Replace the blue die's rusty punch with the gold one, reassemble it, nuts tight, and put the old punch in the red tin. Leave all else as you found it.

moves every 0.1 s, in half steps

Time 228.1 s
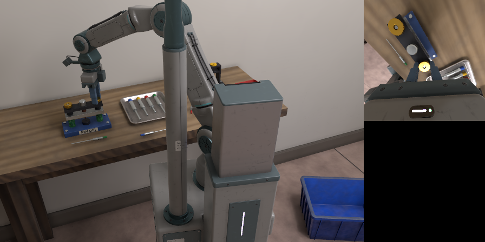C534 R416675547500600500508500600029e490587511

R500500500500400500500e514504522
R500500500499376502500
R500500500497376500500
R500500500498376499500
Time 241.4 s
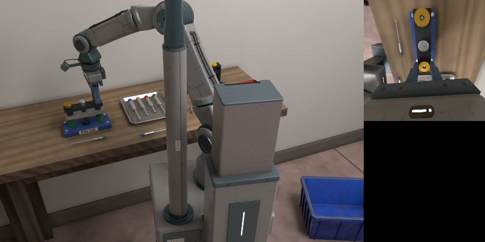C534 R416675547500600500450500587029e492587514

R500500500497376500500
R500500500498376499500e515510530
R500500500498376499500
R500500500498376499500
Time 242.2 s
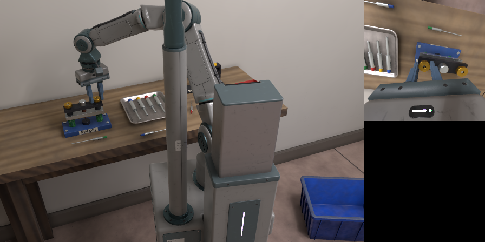C534 R417675547500600500426500433029e498591526

R500500500498376499500
R500500500498376499500e516524540
R500500500500376500500
R500500500499376502500
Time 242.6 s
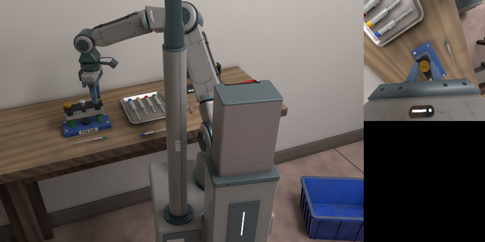C534 R417675548500600500505500400029e501595533

R500500500497374500500e513532544
R500500500498374499500
R500500500498376499500
R500500500498376499500e510538541
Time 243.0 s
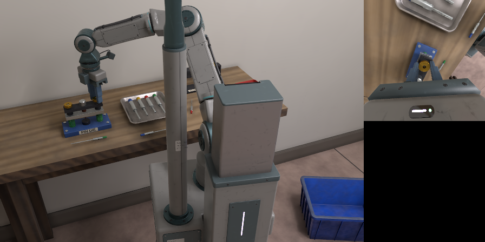C534 R417675548500600501581500441029e503601541

R500500500497376500500
R500500500497376500500
R500500500498376499500e504544537
R500498500500378500500
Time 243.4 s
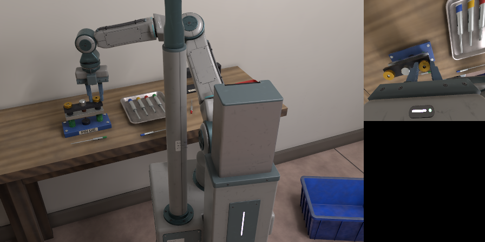C534 R417675548500600500597500525029e505610549

R500498500500416500500
R500498500500462500500
hold
hold
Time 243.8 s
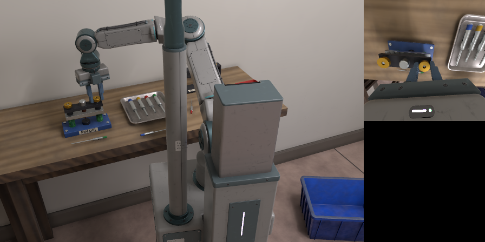C534 R417675548500600500586500551029e505613552

R500500500500502500510
R500500500500500500508
R500500500500500500500
hold
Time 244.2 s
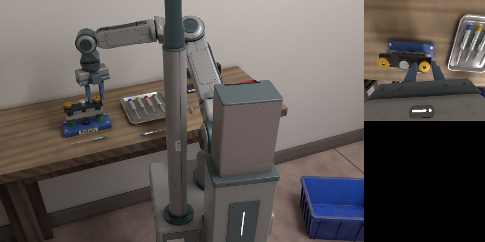C534 R417675548500600500586500550037e505613552

R500500500500504500500
R500500500500540500500e499492494
R500500500500588500500
R501498498500616500500
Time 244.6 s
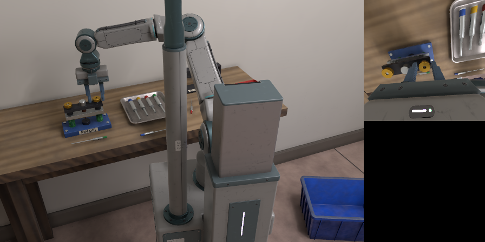C534 R417675548500600500599500512037e505611550

R501498498500624500500e495460465
R500500500500624500500
R500500500500624500500
R500498500500624500500e492464463
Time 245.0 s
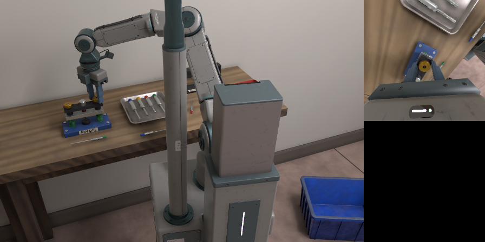C534 R417675548500600500572500431037e504602542

R502498501500624500500
R502500501501624498500
R501500498501624498500e486472461
R498500499502624501500
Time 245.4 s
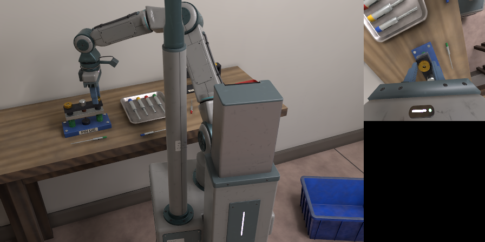C534 R417675547500600500492500400037e501596534

R500500500502624501500
R500498500500624500500e485480465
R500500500500624500500
R502500501500626500500
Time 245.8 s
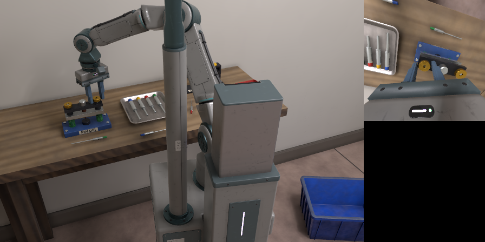C534 R417675548500600500417500443037e498591526

R501500498500624500500e487486469
R500500500500624500500
R502500501501624498500
R500498497501624498500
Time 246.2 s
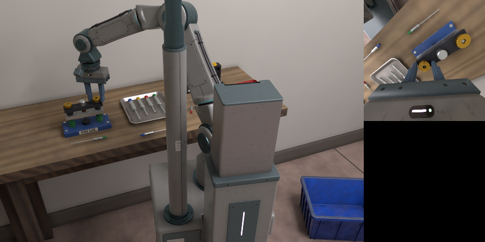C534 R417675547500600500404500529037e495589520

R500498500502624501500e488492475
R500500500502624501500
R500500500500624500500
R498500499501624498500
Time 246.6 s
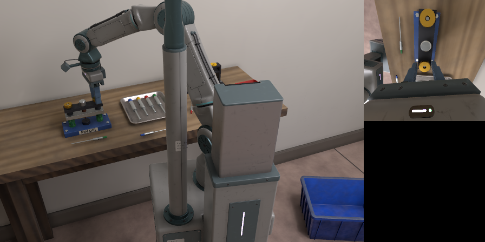C534 R416675547500600500462500592037e493587514

R502500501501622498500
R503500500502586501500
R500500500502538501463
hold
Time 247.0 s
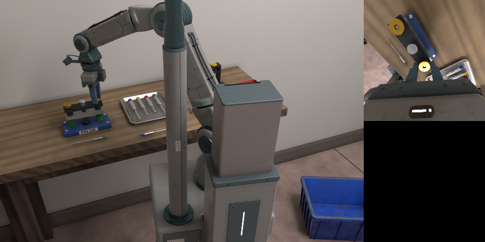C534 R417675547500600500511500599029e491586510

hold
hold
R500500500500496500500
R500500500500458500500e507502515
R500500500500412500500
